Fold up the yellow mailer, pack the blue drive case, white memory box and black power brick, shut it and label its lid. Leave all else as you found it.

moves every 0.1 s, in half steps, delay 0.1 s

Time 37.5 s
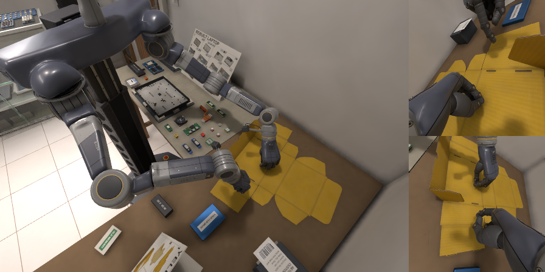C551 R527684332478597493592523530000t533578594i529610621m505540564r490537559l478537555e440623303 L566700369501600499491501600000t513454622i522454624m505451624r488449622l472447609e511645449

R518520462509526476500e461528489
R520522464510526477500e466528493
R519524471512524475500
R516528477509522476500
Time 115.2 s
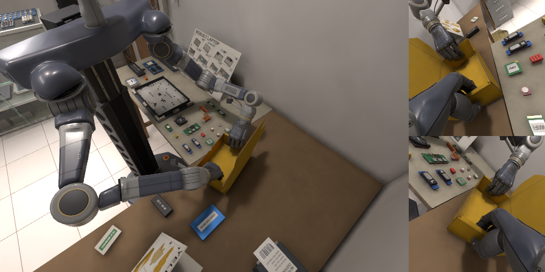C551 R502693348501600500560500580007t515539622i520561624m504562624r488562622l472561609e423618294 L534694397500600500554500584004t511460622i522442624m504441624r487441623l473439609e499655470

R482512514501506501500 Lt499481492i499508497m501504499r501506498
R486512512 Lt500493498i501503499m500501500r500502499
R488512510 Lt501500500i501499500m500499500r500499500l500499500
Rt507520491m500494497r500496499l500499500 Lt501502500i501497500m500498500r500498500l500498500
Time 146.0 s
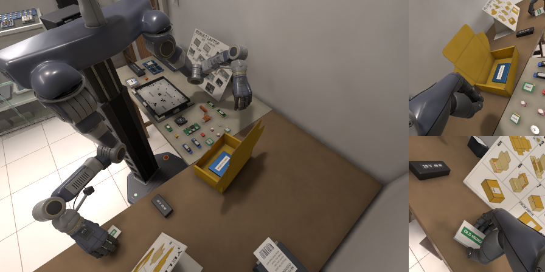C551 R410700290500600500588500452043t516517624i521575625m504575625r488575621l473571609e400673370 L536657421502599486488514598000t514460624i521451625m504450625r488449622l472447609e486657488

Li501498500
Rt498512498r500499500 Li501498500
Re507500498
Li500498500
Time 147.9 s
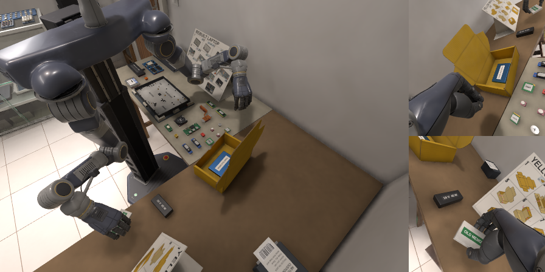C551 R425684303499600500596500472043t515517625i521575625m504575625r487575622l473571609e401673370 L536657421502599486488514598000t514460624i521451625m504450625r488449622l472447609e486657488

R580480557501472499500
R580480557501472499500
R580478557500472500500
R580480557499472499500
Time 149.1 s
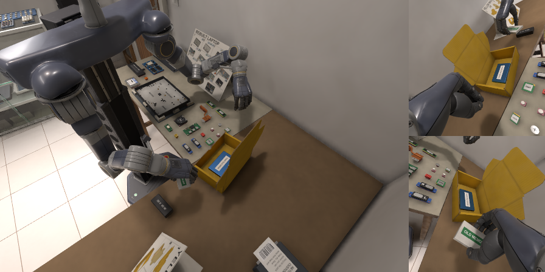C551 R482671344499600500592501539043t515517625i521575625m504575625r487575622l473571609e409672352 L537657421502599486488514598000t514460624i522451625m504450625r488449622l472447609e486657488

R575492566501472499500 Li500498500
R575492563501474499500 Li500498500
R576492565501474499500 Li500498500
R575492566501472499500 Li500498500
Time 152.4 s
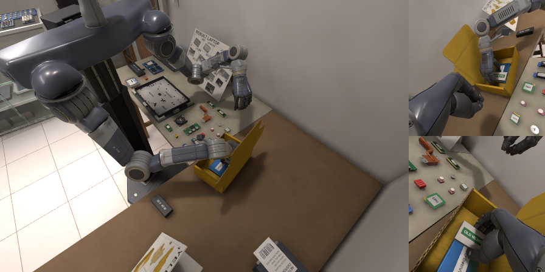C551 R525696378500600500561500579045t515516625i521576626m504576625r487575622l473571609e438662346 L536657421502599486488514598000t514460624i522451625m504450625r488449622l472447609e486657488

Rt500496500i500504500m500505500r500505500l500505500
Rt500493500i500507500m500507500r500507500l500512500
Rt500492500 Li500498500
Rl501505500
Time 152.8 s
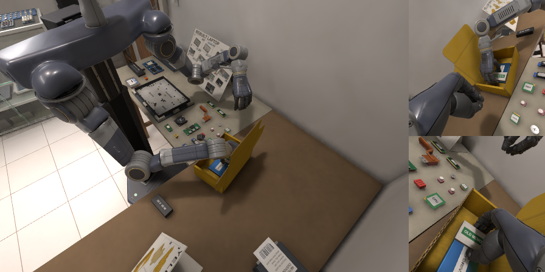C551 R526696378500600500561500579055t515512625i521582626m504582625r487583622l472582609e438662346 L537657421502599486488514598000t514460624i522451625m504450625r488449622l472447609e486657488

Rt500495500l500502500 Li500498500
R496494499 Li500498500
R496456499l500502500 Li500498500
R493414499t501500500i500501500m500501500r500501500l500502500 Li500498500
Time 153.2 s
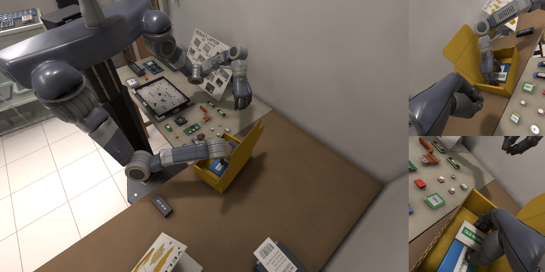C551 R525696378500600500561500579062t515507625i521584626m504584625r487584622l472586609e438662346 L537657421502599486488514598000t514460624i522451625m504450625r488449622l472447609e486657488

R487398496t500501500 Li500498500
R480406490t500502500i500501500r500501500
R455440469500502500500
R430474446
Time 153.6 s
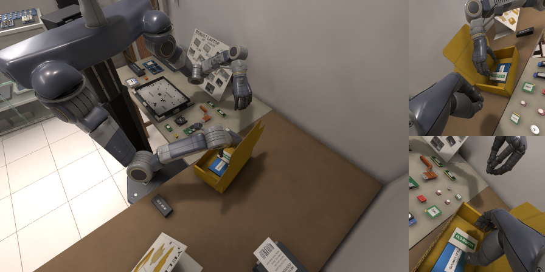C551 R522675376501600500562500579062t515507625i521585626m504585625r487585622l472588609e440660343 L537657421502599486488514598000t514460624i521451625m504450625r488449622l472447609e486657488

R417494437501504501500
R415500436
R415502436499502501500
R416504434499504501500
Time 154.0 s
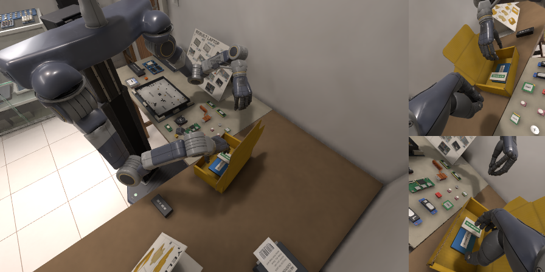C551 R507673364501600500564499577062t515508625i521585626m504585625r487585622l472588609e429665342 L536657421502599486488514598000t514460624i521451625m504450625r488449622l472447609e486657488

R418504436
R417502437501502501500
R415502436501504501500
R418504436499504501500
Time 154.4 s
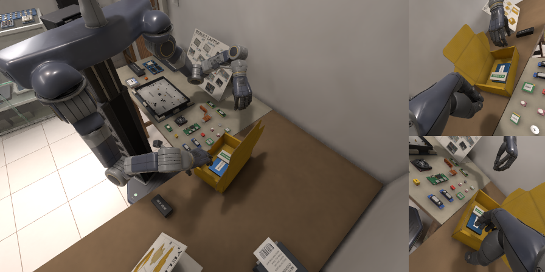C551 R489673350501600500566499576062t515508625i521585626m504585625r487585622l472588609e417669345 L537657421502599486488514598000t514460624i521451625m504450625r488449622l472447609e486657488

R430502446
R440502456e473502500
R444504457500502503500e462500482
R441508454e449498475
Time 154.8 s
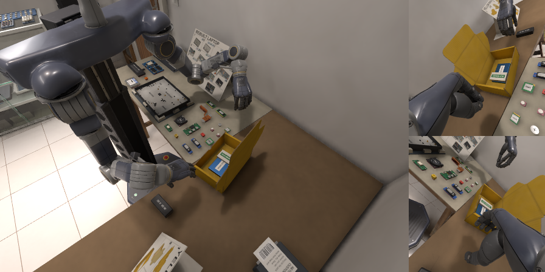C551 R472674337500600500567500574062t515508625i521585626m504585625r487585622l472588609e407671346 L537657421502599486488514598000t514460624i521451625m504450625r488449622l472447609e486657488

R437514450500502500500e442496480
R441524454500502500500e450498498 Li501498500
R453538462e470504515
R466548472e483506528
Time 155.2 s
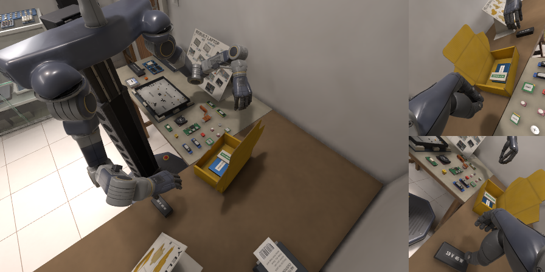C551 R461677328500600500568500573062t515508625i521585626m504585625r487585622l472588609e398671344 L536657421502599486488514598000t514460624i522451625m504450625r488449622l472447609e486657487

R473554476e492506533
R481540485e497506524
R491516495
hold
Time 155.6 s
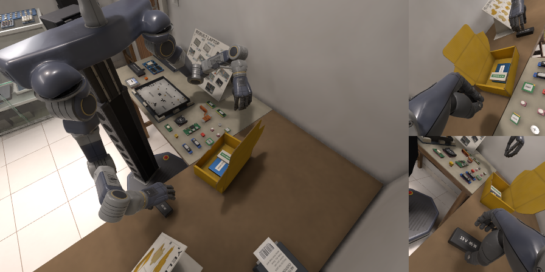C551 R455688323500600500568500573062t515508625i521585626m504585625r487585622l472588609e396672350 L537657421502599486488514598000t514460624i522451625m504450625r488449622l472447609e486657488

hold
R497500500 Li500498500
Li500498500
R497502500 Li500498500
R500514497 Li500498500
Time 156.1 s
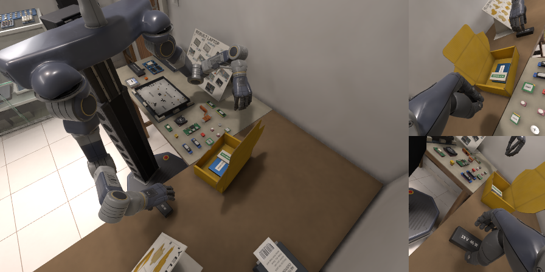C551 R455688322500600500568500573062t515508625i521585626m504585625r487585622l472588609e396672350 L536657421502599486488514598000t514460624i522451625m504450625r488449622l472447609e486657488

R501526496 Li500498500
R500530497 Li500498500
R500528497 Li500498500
R500522500
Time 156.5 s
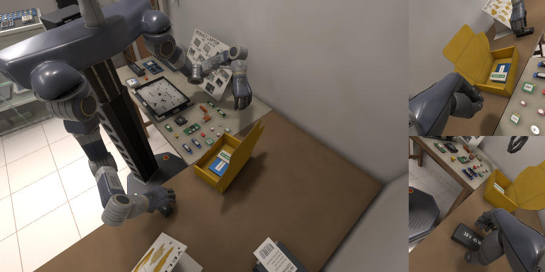C551 R455694322500600500568500573062t515508625i521585626m504585625r487585622l472588609e396673353 L536657421502599486488514598000t514460624i521451625m504450625r488449622l472447609e486657488

R500520500
R497520500
R497518500
hold
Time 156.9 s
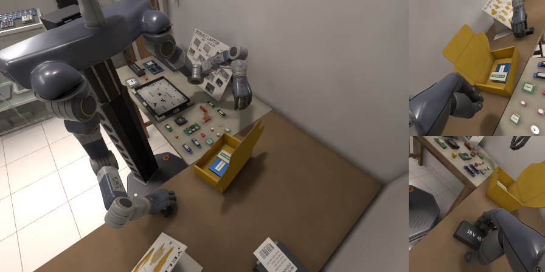C551 R455698322500600500568500573062t515508625i521585626m504585625r487585622l472588609e396673355 L536657421502599486488514598000t514460624i521451625m504450625r488449622l472447609e486657488

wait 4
R499498501
hold
hold
Rm500499500r500499500l500499500
Rt500504500i500496500m500495500r500495500l500495500
Li501498500
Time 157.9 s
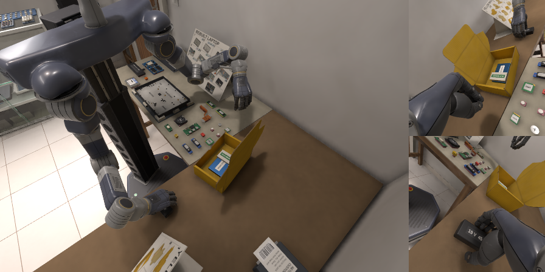C551 R455699322500600500568500573062t515508625i521585626m504585625r487585622l472587609e397673355 L536657421502599486488514598000t514460624i521451625m504450625r488449622l472447609e486657488

Rt500504500i500496500m500495500r500495500l500495500
Rt500504500i500495500m500495500r500495500l500495500
Rt500504500i500495500m500495500r500495500l500495500
Rt500504500i500495500m500495500r500495500l500495500
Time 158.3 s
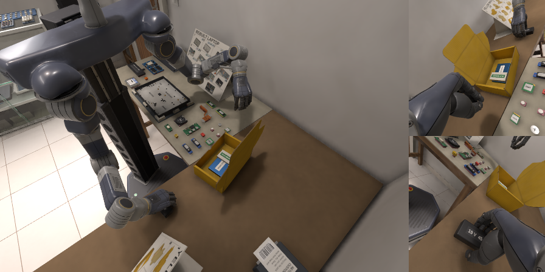C551 R455699322500600500568500573052t515512625i521580626m504579625r487579622l472581609e397673355 L536657421502599486488514598000t514460624i522451625m504450625r488449622l472447609e486657488

Rt500504500i500494500m500495500r500495500l500495500
Rt500504500i500494500m501500500r500495500l500495500
Rt500505500i500494500m500501500r500495500l500495500
Rt500505500i500499500r500494500l500495500 Li500498500
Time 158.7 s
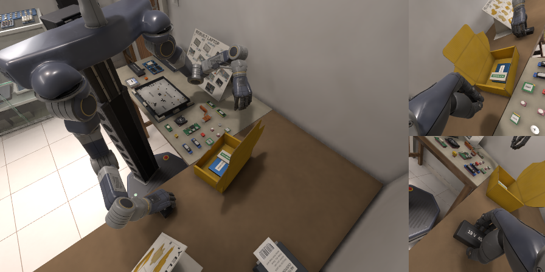C551 R455699322500600500568500573041t515517625i521573626m504574625r487572622l472573609e397673355 L537657421502599486488514598000t514460624i522451625m504450625r488449622l472447609e486657488

Rt500506499i500496499m500497500r500499500
Rt501514497i500492498m500495499r500498499 Li500498500
Rt501522495i500488497m500493498r501496499 Li500498500
Ri500488497r501496499 Li500498500
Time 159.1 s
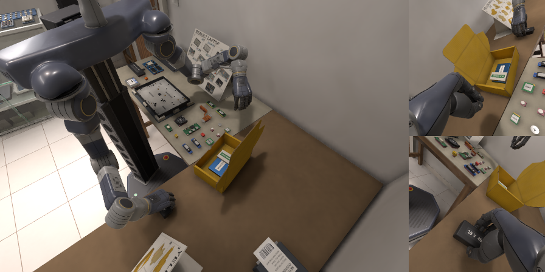C551 R455699322500600500568500573038t516519625i521572626m504573625r487571622l472570609e397673355 L536657421502599486488514598000t514460624i522451625m504450625r488449622l472447609e486657488

R499488501t501522495i500486497m500494499l500498500 Li500498500
R499470501t500522495r500497499 Li500498500
R503444506
R512418511500498500500i499487497l501498500
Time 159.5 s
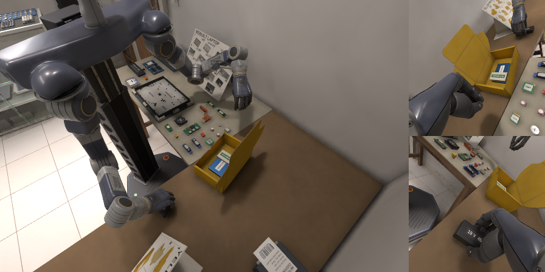C551 R455696322500600500568500573037t516519624i521571626m504571625r488570622l472569609e396673354 L536657421502599486488514598000t514460624i521451625m504450625r488449622l472447609e486657488

R519408518e498486434
R527408524501496499500e494478418
R541424535501496499500e493470413
R557448547500496500500e499464415
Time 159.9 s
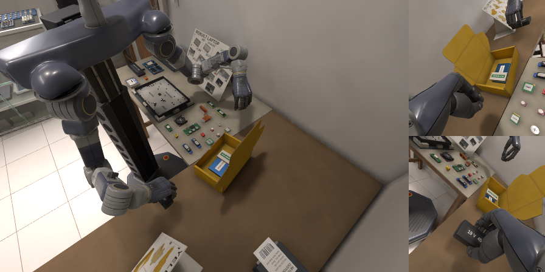C551 R461675326500600500567500575037t516519625i521571626m504571625r487570621l473568609e396668335 L536657421502599486488514598000t514460624i521451625m504450625r488449622l472447609e486657487

R570470556e512464424
R576484559501498499500e533472443
R578492560501498499500e552480461
R579492562501498499500e562480470
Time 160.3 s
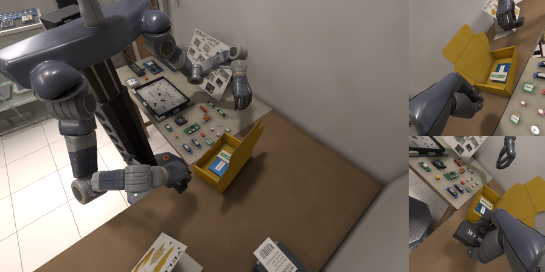C551 R477669338499600500565501576037t516519625i521571626m504571625r487570621l473568609e402661322 L536657421502599486488514598000t514460624i521451625m504450625r488449622l472447609e486657488

R579492562500498497500
R581492560500498497500 Li501498500
R579492559500498497500
R579492559500498497500
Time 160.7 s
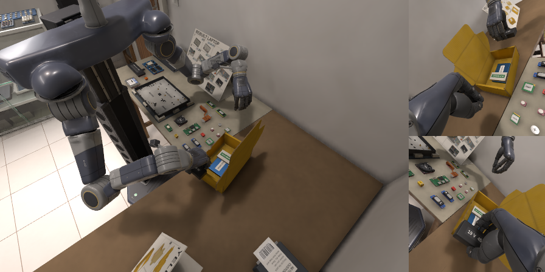C551 R492668350499600500563501577037t516519625i521571626m504571625r487570621l473568609e414657318 L537657421502599486488514598000t514460624i522451625m504450625r488449622l472447609e486657488

R579492559501498499500
R579492559501498499500
R557494544500498497500t499523494m501496499l500499500
R525496520
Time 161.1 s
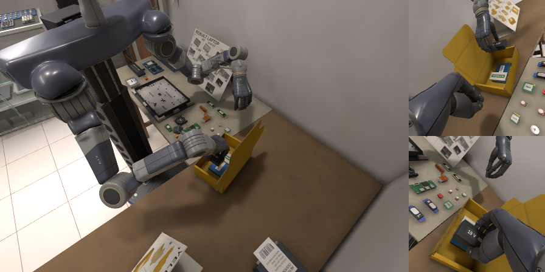C551 R510666364499600500562500579037t516519625i521571626m504571625r487570621l473568609e432650318 L537657421502599486488514598000t514460624i522451625m504450625r488449622l472447609e486657488

R504498501
hold
Li500498500
Li500498500
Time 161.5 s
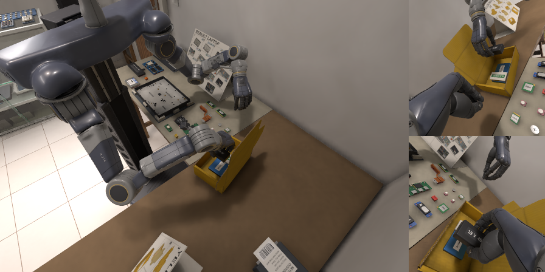C551 R513666366500600500561500579036t516519624i521571626m504571625r487570621l472568610e435649319 L536657421502599486488514598000t514460624i522451625m504450625r488449622l472447609e486657488

Li500498500
R497500497 Li500498500
R497500497 Li500498500
Li500498500
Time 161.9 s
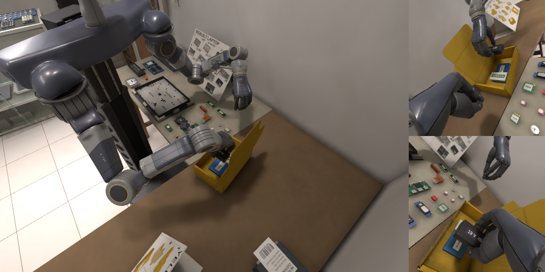C551 R513666366500600500561500579036t516519624i521571626m504571625r487570621l472568610e435649319 L537657421502599486488514598000t514460624i522451625m504450625r488449622l472447609e486657488

Li500498500
hold
R499504499
R504532496
R508560494
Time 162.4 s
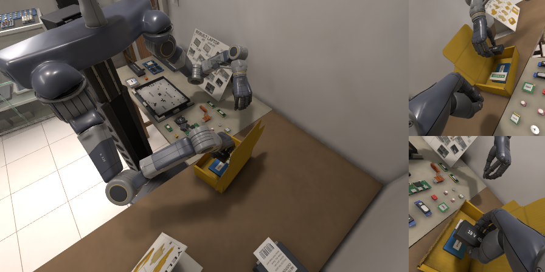C551 R514668366500600500561500579036t516519624i521571626m504571625r487570621l472568610e435649320 L537657421502599486488514598000t514460624i521451625m504450625r488449622l472447609e486657488

R505572494
R504572496
R501568499
R497560500
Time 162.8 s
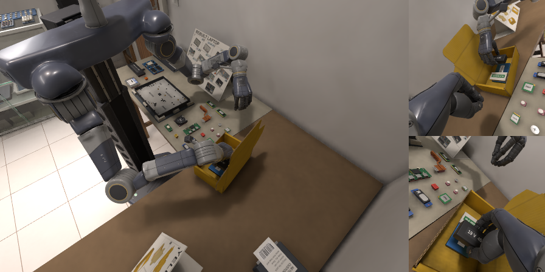C551 R515686365500600500561500579036t516519624i521571626m504571625r487570622l472568610e430656324 L537657421502599486488514598000t514460624i521451625m504450625r488449622l472447609e486657488

R497544500
R497526500t498522495i500487497
R497518500
R497518500t498516497i500491498m500497499r500498500 Li501498500
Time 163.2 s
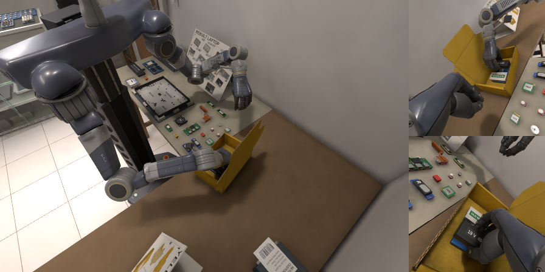C551 R515693365500600500561500579037t515519624i521571626m504571625r487570622l472568610e428658326 L537657421502599486488514598000t514460624i521451625m504450625r488449622l472447609e486657488

R497510500t500505500i500497500m500499500r500499500l500499500
Rt501499500i500501500m500501500r500501500l500501500
Rt501498500i500503500m500503500r500502500l500503500
Rt500497500i500504500m500504500r500504500l500504500
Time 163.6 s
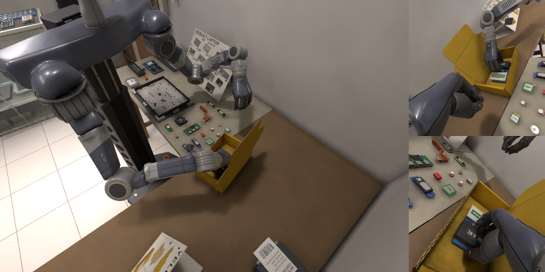C551 R515695365500600500561500579040t516517625i521572626m504572625r487571622l472569610e428658327 L536657421502599486488514598000t514460624i522451625m504450625r488449622l472447609e486657488

Rt500497500i500505500m500505500r500506500l500505500
Rt500495500i500507500m500507500r500509500l500513500
Rt499497500
hold
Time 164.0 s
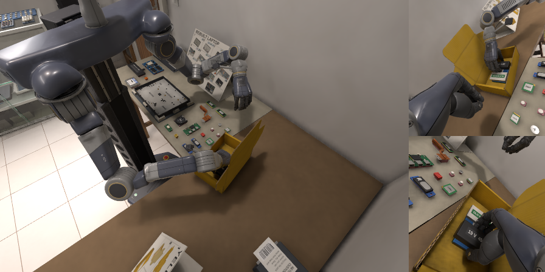C551 R515695365500600500561500579052t516513625i521580626m504580625r487580622l472582610e428658327 L537657421502599486488514598000t514460624i522451625m504450625r488449622l472447609e486657488

Li500498500
R499488499
R497452500 Li500498500
R494414503 Li500498500
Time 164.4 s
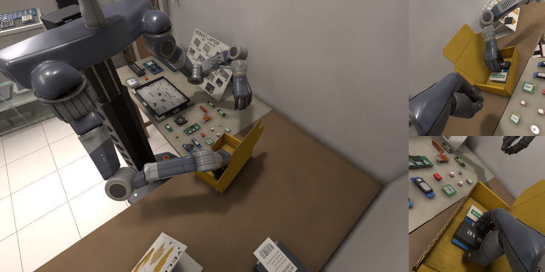C551 R515693365500600500561500579053t515512625i521581626m504581625r487581622l472584610e428658326 L537657421502599486488514598000t514460624i522451625m504450625r488449622l472447609e486657488

R493400505e527468473 Li500498500
R490404499501502499500t500496500i500504500m500504500r500504500l500504500 Li500498500
R474424481510510493500t500493500i500508500m500508500r500507500l500507499 Li500498500
R455444467516518485500i500507500m500507500 L494494492500498500500
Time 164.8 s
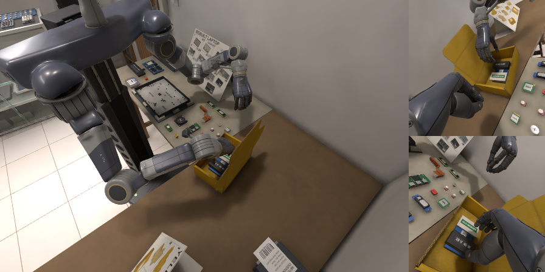C551 R514672364502600501563498578057t515510625i521583626m504583625r487584622l472587610e432653322 L537657421502599486488514598000t514460624i522451625m504450625r488449622l472447609e486657488

R446454459519522482500 L478478458496490499500
R447456457519522482500 L464462427494482497500e515500484
R451456455519522482500 L461456413493478496500
R457462455519522482500 L462456414491478498500
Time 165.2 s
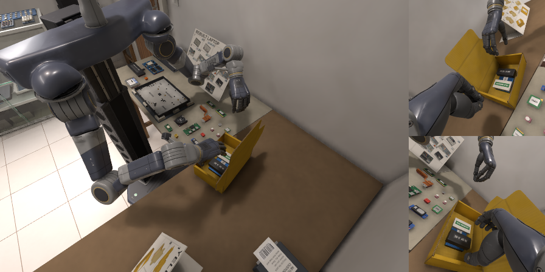C551 R503662356517598514573478565068t515505625i521588626m504588625r487588622l473590609e417661324 L532652410504599484479517596000t514460624i521451625m504450625r488449622l472447609e487658485

R470470459522520488500 L462456414491478498500
R480476463527516495500 L464456415491478498500
R487482464530516497500 L469454415491476498500
R488484462530516497500 L481450417491474498500
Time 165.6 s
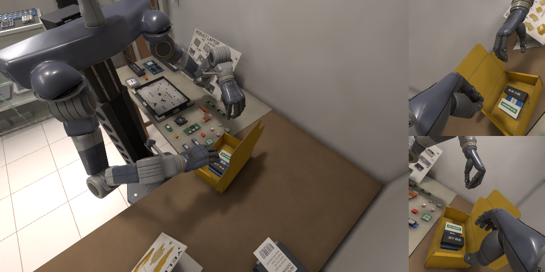C551 R498655347528592528579461548068t515505625i521588626m504588625r487588622l473590609e407666332 L524642391509597479463523590000t514460624i521451625m504450625r488449622l472447609e496655478

R488486462528516496500 L498452431491472495500e560460446
R488488462528518496500 L517454445488468492500e547462451
R490488464531518496500 L530454452487466491500
R491488462531516496500 L538452456488466492500i501498500
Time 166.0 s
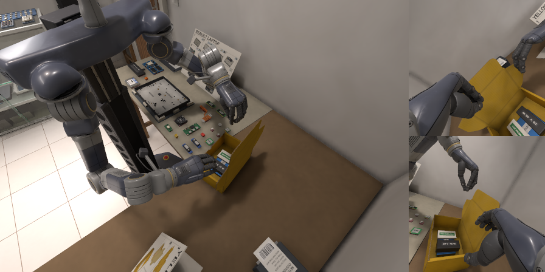C551 R496652339536583544583450527068t515505625i521588626m504588625r487588622l473590609e403668337 L526632376519595475445531578000t514460624i521451625m504450625r488449622l472447609e509647466

R490490461530516497500 L539454457488466492500
R489492465527514497500 L538460459490468491500
R493494480515508498500 L532478465493476493500
L526496475496486496500
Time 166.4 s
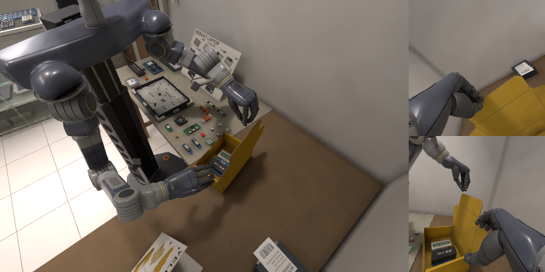C551 R494650332543571556583445506068t515505625i521588626m504588625r487588622l473590609e402670340 L536622366531592474430540560000t514460624i522451625m504450625r488449622l472447609e516639453

L514502488497494497500
L504500498
R497498503
hold
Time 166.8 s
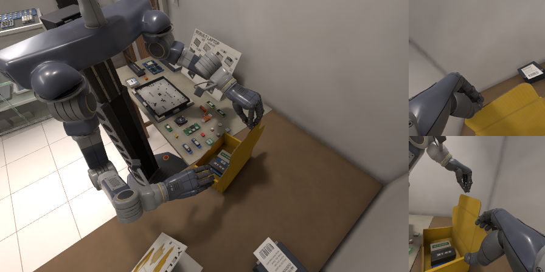C551 R495649332543570556583445506068t515505625i521588626m504588625r487588622l473590609e402670341 L539623363533591474428542556000t514460624i522451625m504450625r488449622l472447609e516638449

hold
Li500498500
R500500503 Li500498500
R499498504 Li500498500
R499498504 Li500498500
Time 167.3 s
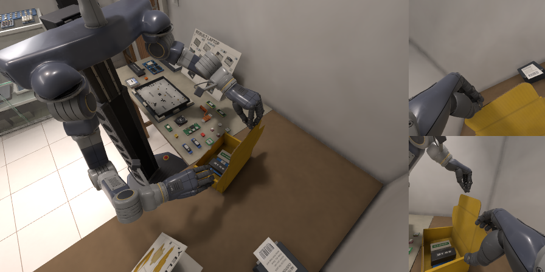C551 R495650332543571556583445506068t515505625i521588626m504588625r487588622l473590609e402670341 L539623363533591474428542556000t514460624i522451625m504450625r488449622l472447609e516638450

Li500498500
Li500498500
Li500498500
L500506500i500498500
L503514497
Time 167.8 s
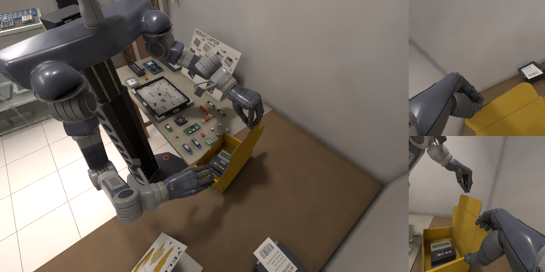C551 R495649332543571556583445506068t515505625i521588626m504588625r487588622l473590609e402670341 L539623363533591474428542556000t514460624i521451625m504450625r488449622l472447609e516638450

L501520499500498500500e496506507
L500518500
L490514507
L477510517
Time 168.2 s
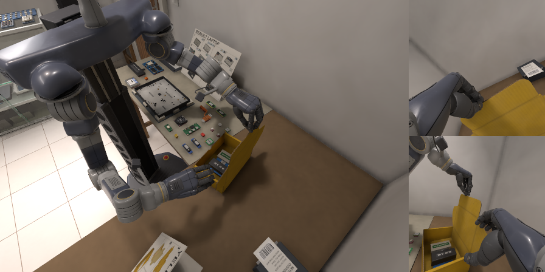C551 R495649332543571556583445506068t515505625i521588626m504588625r487588622l473590609e402670341 L539627363533591474428542555000t514460624i521451625m504450625r488449622l472447609e515641451

L474510520t501493497i500500499m500505499r500505500l501504500
L482512514t502487495i500504498m500507499
L486514509t503483494i499506497m501507498
L488518510i499505497
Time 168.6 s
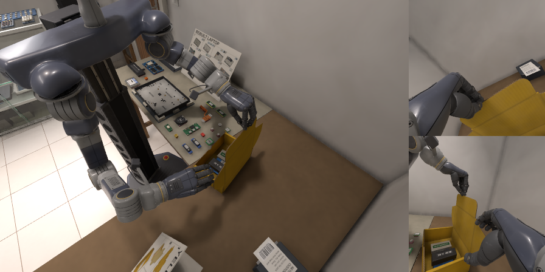C551 R494649332543571556583445506068t515505625i521588626m504588625r487588622l473590609e402670341 L535627366534590473429543555000t513459623i522452625m503452625r487453622l473450610e514642453

L484524512i499505497
L479528514t503484494i499505497
L477534517i499505497
L472542518t503483494i499506497
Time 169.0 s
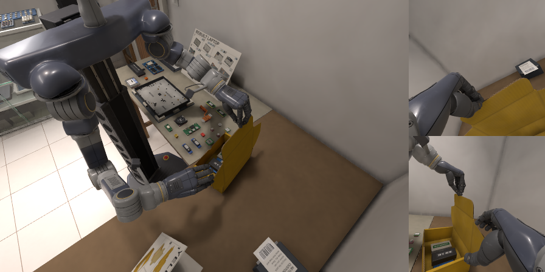C551 R494649332543571556583445506068t515505625i521588626m504588625r487588622l473590609e402670341 L531628369535590473429544555000t513458623i521452625m504452625r488453622l473451609e512644454

L472554518i499506497e470534527
L475560518i499506497
L477556517t503488496i499504498m500505498
L478556515t503493498i500501499m500504499
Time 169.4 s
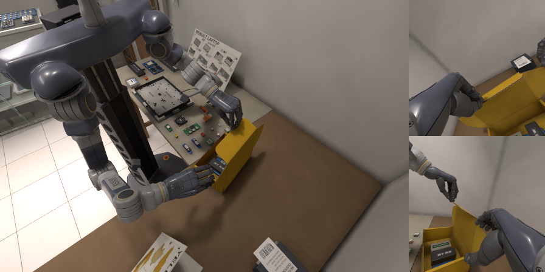C551 R495650332543571556583445506068t515505625i521588626m504588625r487588622l473590609e402670340 L525638373534591474428542555000t513458624i521452625m504451626r488453622l473451609e506651459

L485558511
L496558504t502497499i500499500m500500499r500498500l500499500e452530532
L504554496t502498500m500498500r500496500l500496500
L511548491t502496499i500499500
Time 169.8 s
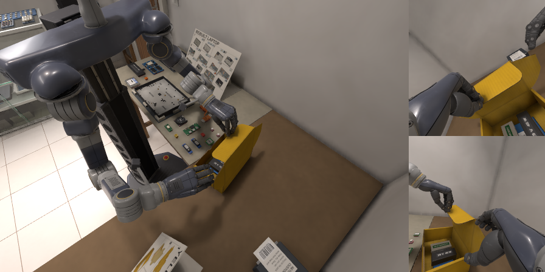C551 R494649332543571556583445506068t515505625i521588626m504588625r487588622l473590609e402670340 L523650375534591474428542555000t513459624i521452625m504452625r488453622l473451609e495659466

L514542488t502492498i500501499m500500499
L516536488
L514526491t502492498m500501499
Lt503491497i500502499
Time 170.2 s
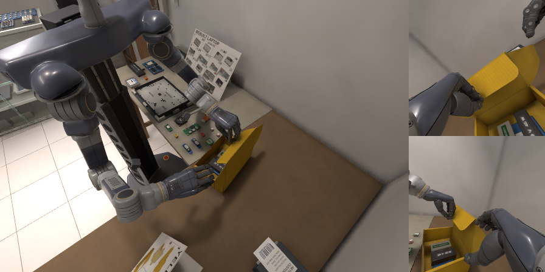C551 R494649332543571556583445506068t515505625i521588626m504588625r487588622l473590609e402670340 L526658372533591474428542555000t513458624i521451625m504450625r488450622l473447609e490662468

L495488506
L481466515t502496499i500500499m500500501
L477446517t502498499i500499500e529484489
L482434514t502499499i500498500e549472479
